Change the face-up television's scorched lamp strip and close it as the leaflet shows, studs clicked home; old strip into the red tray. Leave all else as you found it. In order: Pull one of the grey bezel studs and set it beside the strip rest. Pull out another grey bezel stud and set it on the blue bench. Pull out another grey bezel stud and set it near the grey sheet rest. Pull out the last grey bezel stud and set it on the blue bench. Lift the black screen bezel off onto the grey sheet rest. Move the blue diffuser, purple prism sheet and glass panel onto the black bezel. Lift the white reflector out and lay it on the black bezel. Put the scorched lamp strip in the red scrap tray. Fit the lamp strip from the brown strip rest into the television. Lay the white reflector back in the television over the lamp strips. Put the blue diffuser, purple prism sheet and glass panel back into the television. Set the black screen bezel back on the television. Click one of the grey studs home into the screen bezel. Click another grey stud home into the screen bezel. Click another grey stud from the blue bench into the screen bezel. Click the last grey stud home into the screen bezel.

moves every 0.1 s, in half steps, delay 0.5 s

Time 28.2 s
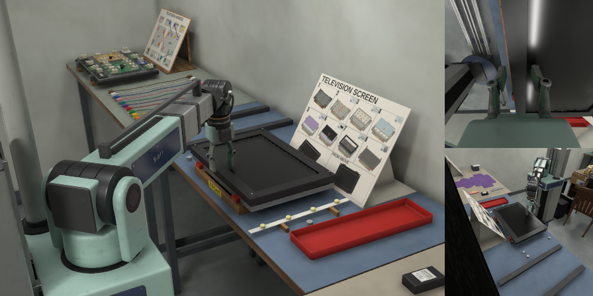C524 R485684644500600500590500544048e476627621

R500500500500500500467
hold
hold
hold
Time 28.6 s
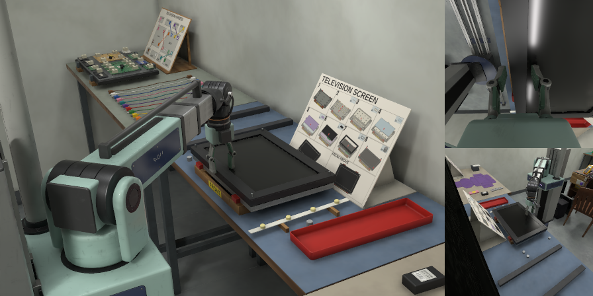C524 R485684644500600500590500544042e476627621

hold
R501490501
R501478501
R501448501
R499426510
R484426538
R469444571
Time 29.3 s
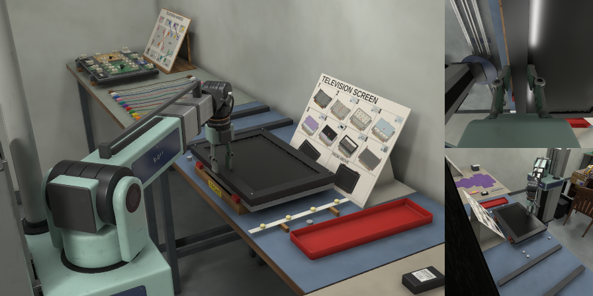C524 R485684644500600500590500544032e476627621

R452468602
R444484622
R436492632
R435496636
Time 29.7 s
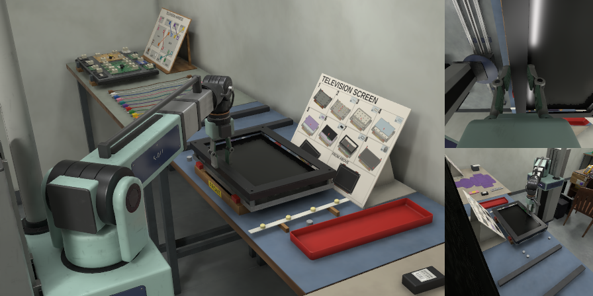C524 R485677645499600500590501544032e476619622

R435498636
R436500637
R436500637
R436500637
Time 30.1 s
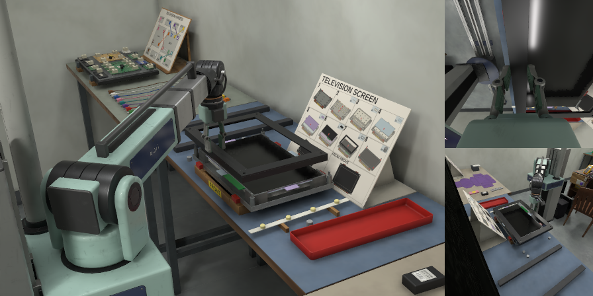C524 R478671659500600499590501544032e470616638

R435498636
R435498636
R435498636
R435498636
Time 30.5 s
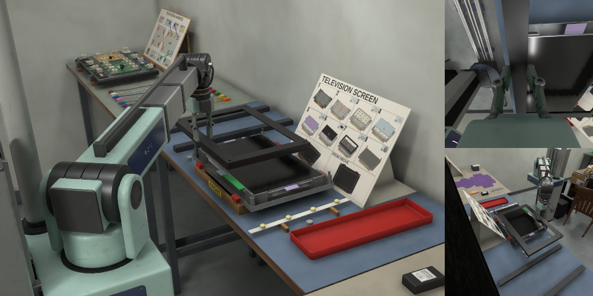C524 R468671680499600499590501544032e462616659

R435498636
R436498637
R436500637
R436502634
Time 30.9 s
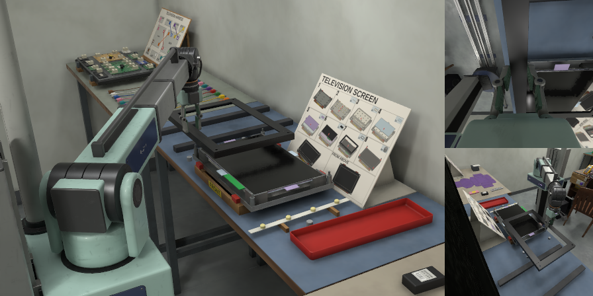C524 R458671701499600499590501544032e454616679

R442510623
R449526608
R465554575
R479580544
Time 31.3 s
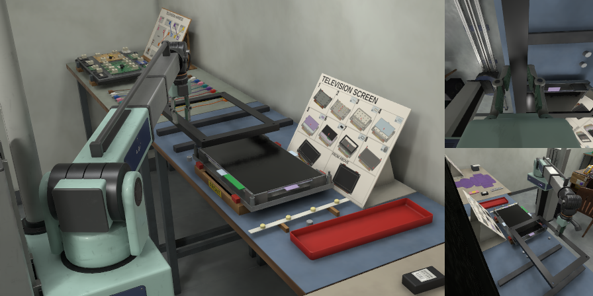C524 R448671722499600499590501544032e445616700

R490592518
R499588504
R500568500
R500548500
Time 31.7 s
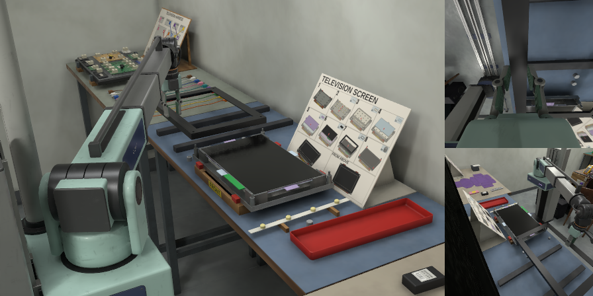C524 R439673740499600499590501544032e438618717

hold
R500512500500500497516
hold
hold
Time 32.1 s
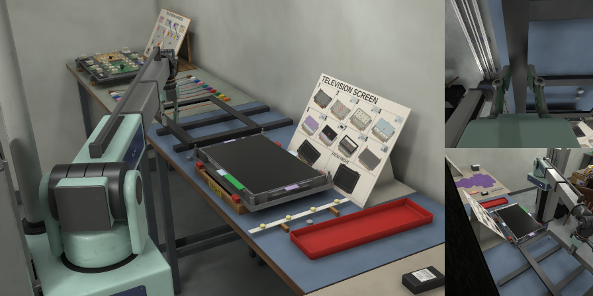C524 R437687744499600500590501544032e437631719

hold
hold
hold
hold
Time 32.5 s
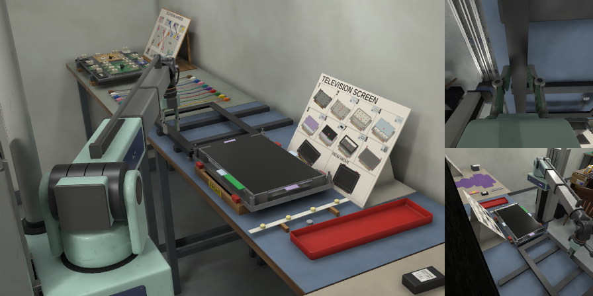C524 R437691744500600500590500544032e436633719

hold
R500474500501500499500
R501448496503500494500
R503428477507500487500
R506426452510500482468
R510446417514500472500
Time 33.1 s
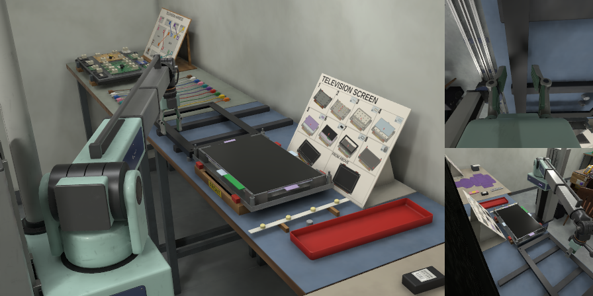C524 R437691744500600500590500544048e436633719

R513468385517500466500
R514488364518500459500
R515494357520500458500
R515496354520500458500
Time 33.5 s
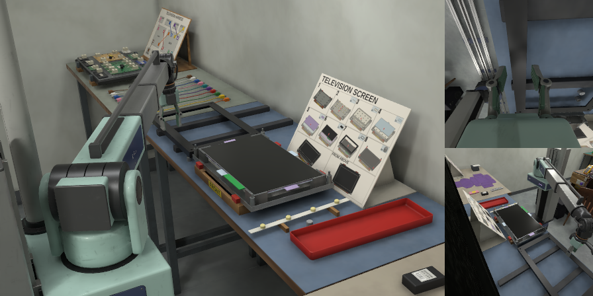C524 R438684743504600502590496544049e434626715

R514498353520500458500
R517500353520500458500
R520500353520500458500
R524502354520500458500
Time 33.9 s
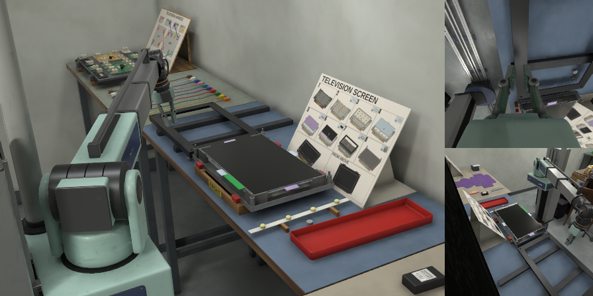C524 R440679726521597510587476543016e427624692

R531504356520500458500
R535510357520500458500
R541512360520500458500
R547516360518500456500
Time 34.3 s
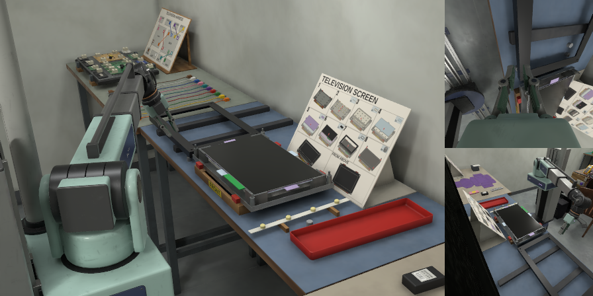C524 R442679704542588521579453539017e419629663

R552516363520500455500
R552518363521500456500
R555520363521500456500
R555520363520500458500
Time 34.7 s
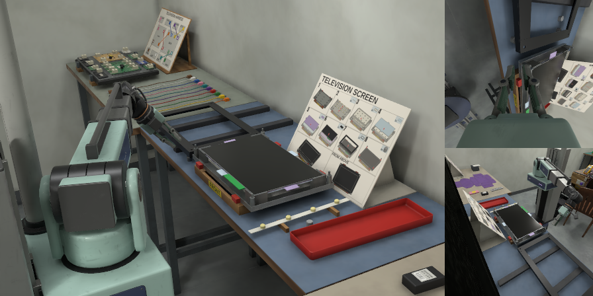C524 R447680682560574530567433532017e415637637

R556520367520500458500
R556518387518500459500
R557516412517500463500
R559516452514500469500
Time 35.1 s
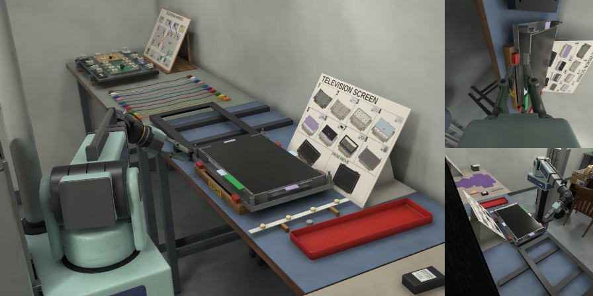C524 R455682661575555537549416524016e415648612

R561514487511500475500
R558512510510500482500
R547510518506502486500
R531506514
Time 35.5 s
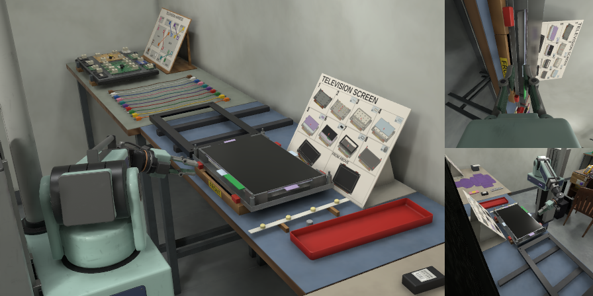C524 R464685641585532542529405514017e419660592

hold
R508500503501500499500
R503500500
hold
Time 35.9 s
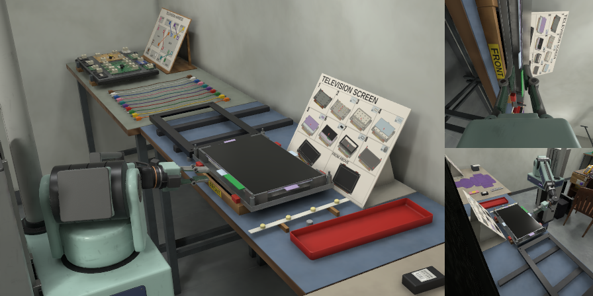C524 R473688638588518544516402508016e425668591

hold
R510500504
R520498508
R527498513499500499500
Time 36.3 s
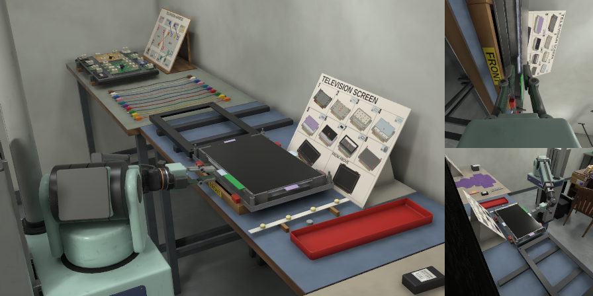C524 R476688640589515543514401507017e426669593

R531498514
R527496513
R523490511
R516484507
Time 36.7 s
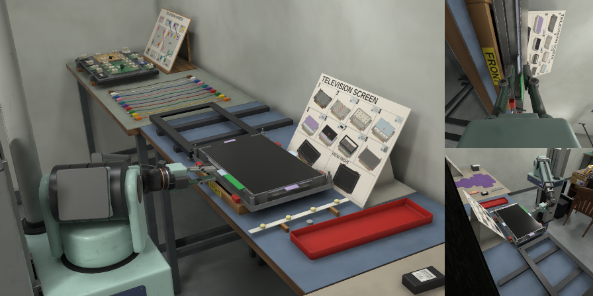C524 R477688640589515543514401506017e427669593

R507478504
R497478500501500499500
R489484494503500497500
R473492487503500494500
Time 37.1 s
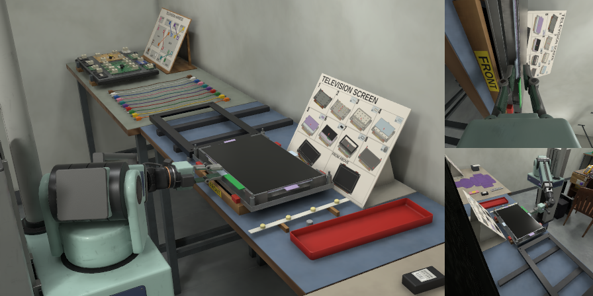C524 R482687642589515543513401507017e431669595

R460496480503500494500
R452500477504500493500
R455504477504500493500
R465508484504500490500
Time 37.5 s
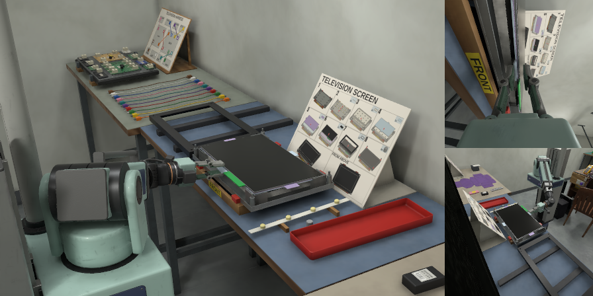C524 R482685643589515543513401507017e431667595

R480510492506500489500
R500510500506500489500
R520508508
R541504518
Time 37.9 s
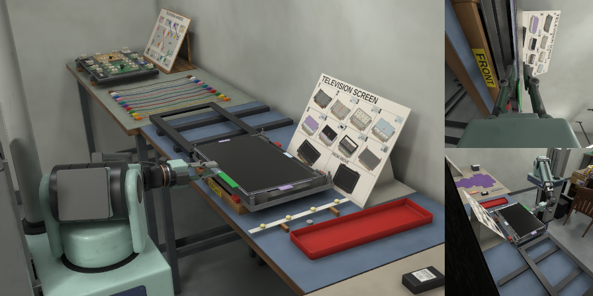C524 R476685639589511543510401505017e426668592

R552502524
R555502527
R551502525
R535502516
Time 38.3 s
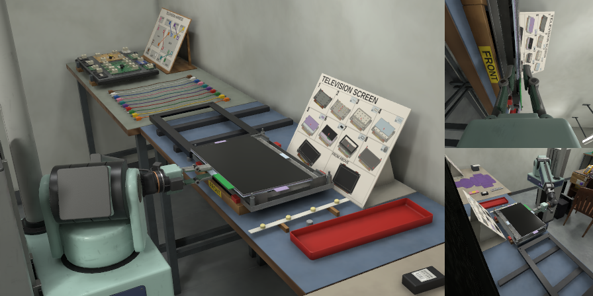C524 R474686639590505543504400502017e424672592

R520500508
R508500503
hold
hold
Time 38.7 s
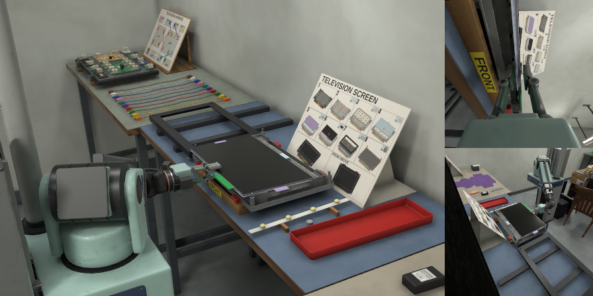C524 R482686643590504543504400502017e430673595

R500500500500500500491
hold
hold
hold
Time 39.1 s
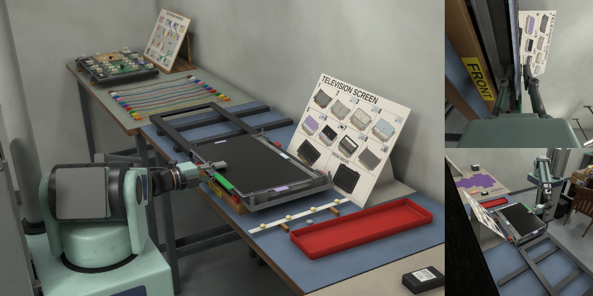C524 R485687644590504543504400502017e433673597

hold
hold
R500496500501500496500
R500492500503500492500
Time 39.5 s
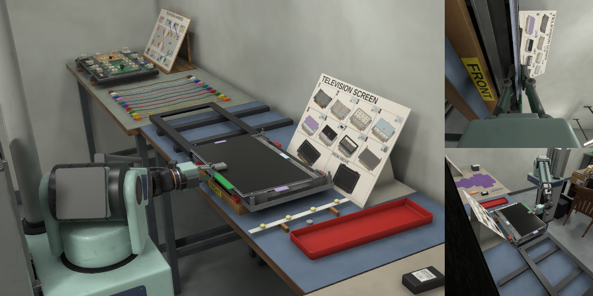C524 R485687644590504543504400502008e433673597

R500484500507500487500
R500470500508500483500
R499452501508500483500
R496436507
R482440530
R466454557
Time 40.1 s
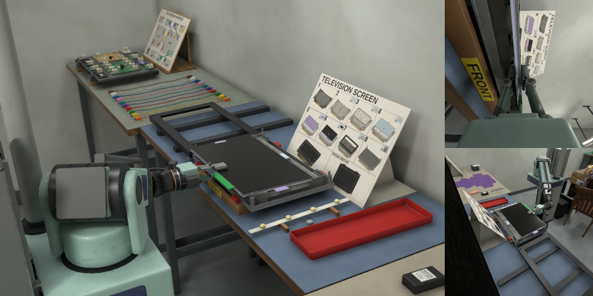C524 R485686644590502543501400501008e433674597

R451474586
R439486606
R435494613
R432496616
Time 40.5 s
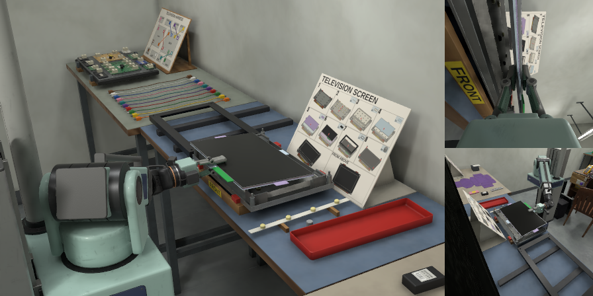C524 R484679645590496543497400499010e432671597

R432498616
R431496617
R431496617
R431498617
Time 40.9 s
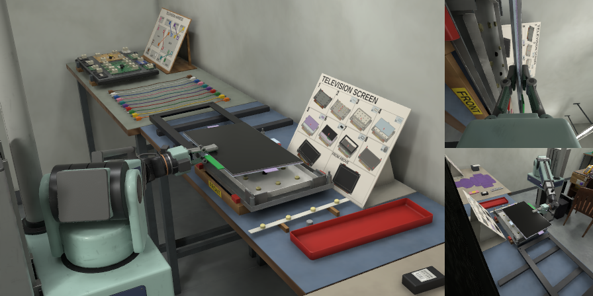C524 R476676659590496543497400499010e425669611

R432498616
R434496617
R434496617
R432496616
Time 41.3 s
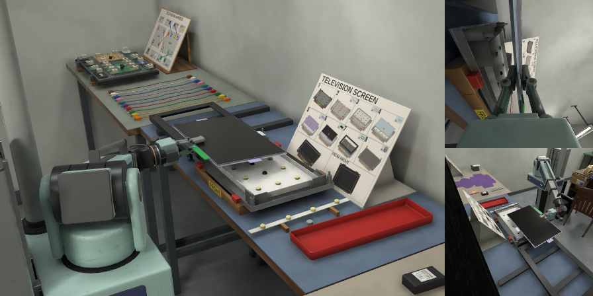C524 R465676677590496543496400499010e416670629

R431496617
R432496616503498494500
R432496616
R432498616
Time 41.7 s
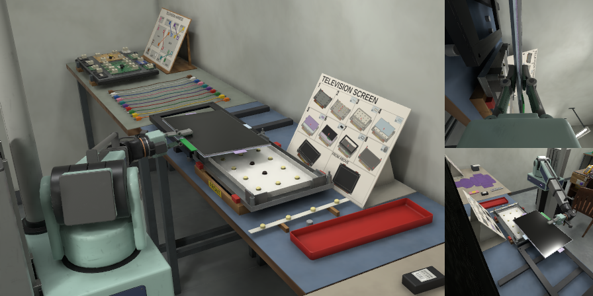C524 R455677695590496543496400499010e407672646

R434496617
R432496616
R436502609
R445512595
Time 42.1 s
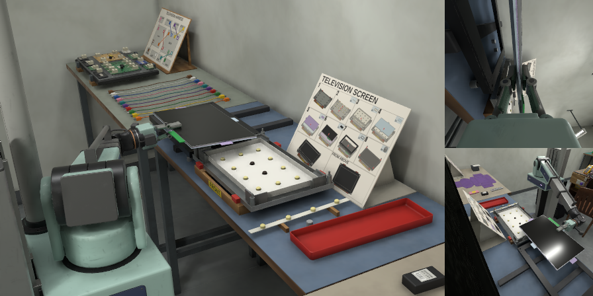C524 R444677712590496543497400499010e397672664

R460532568503498494500
R475548542
R486556520
R494552508
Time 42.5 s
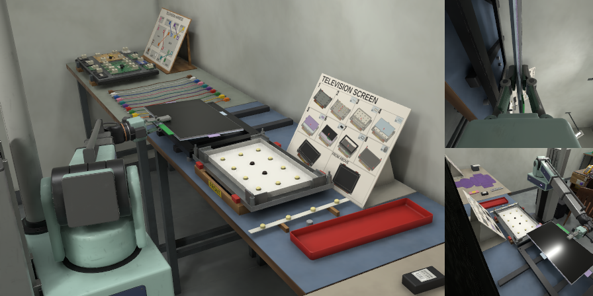C524 R434677730590496543496400499010e388673682

R497534503
hold
hold
hold
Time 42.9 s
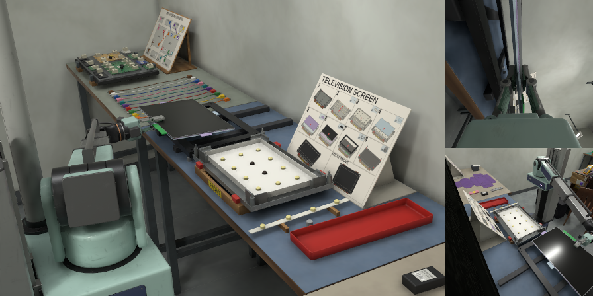C524 R429684739590496544496400498010e383680690

hold
hold
hold
hold
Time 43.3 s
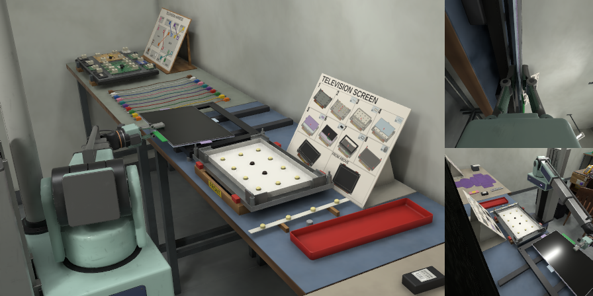C524 R428689740590496544496400498010e383684691

hold
R501504499
R501514499503502497500
R501520499500502500500
R501520499499502504500
R501514499497500506500
R501510499499500504500
hold
R500504500500500500510
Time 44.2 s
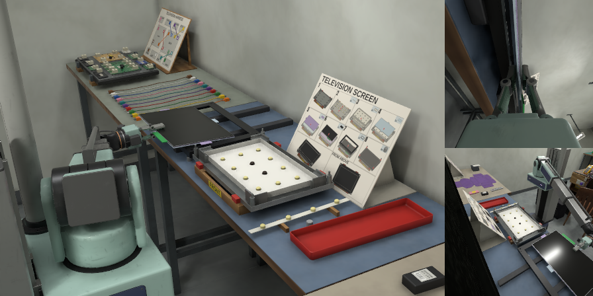C524 R428690739590496544497400499009e383685691

hold
hold
R500502500
hold
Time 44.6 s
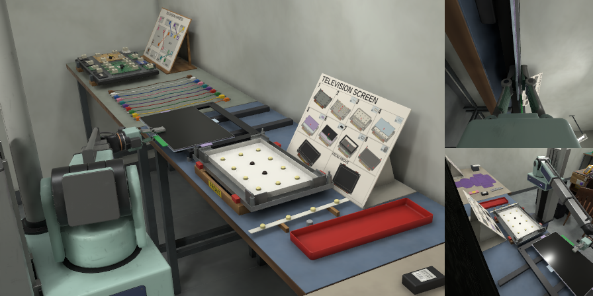C524 R429693739590500544500400500008e383686691

hold
R484500493
R466500483
R442500473
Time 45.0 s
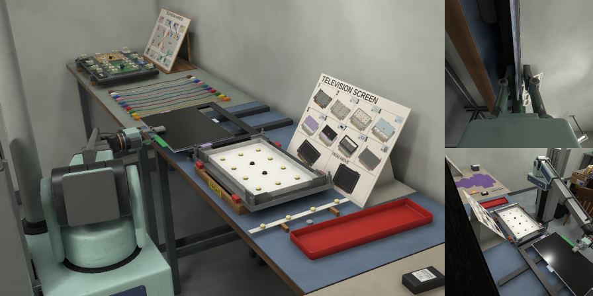C524 R429693739590500544499400500018e383686691

R428500465
R418500460
R418498455499500504500
R446486443494500514500
R477472429489500525500
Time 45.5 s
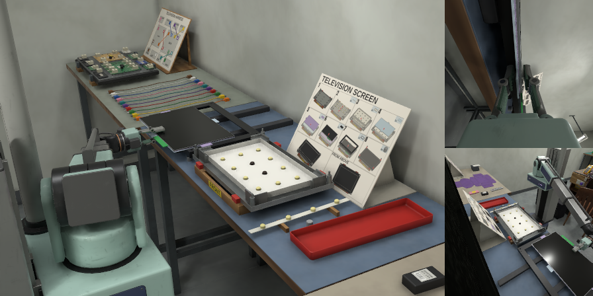C524 R426693738590500544499400500018e379686689

R513458417484500535500
R530452408480500542500
R540448404477500545500
R544446402477500548500
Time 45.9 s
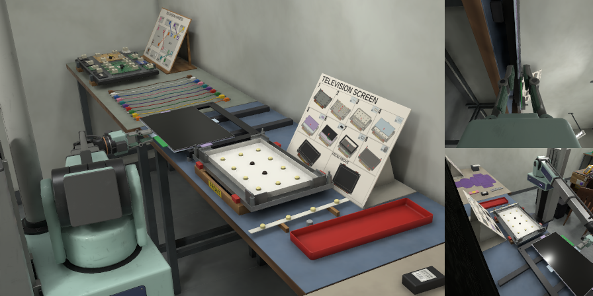C524 R414693732590500544500400500018e369685683

R549448402477500548500
R555454402477500548500
R565464401477500548500
R578472402477500548500
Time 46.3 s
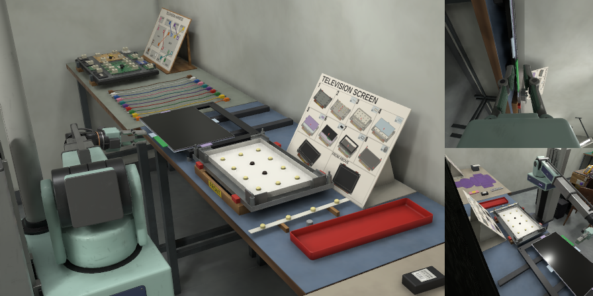C524 R415687720588520543518402508018e373667670

R592482402479500547500
R603490402479500547500
R609494402477500545500
R612496402477500545500
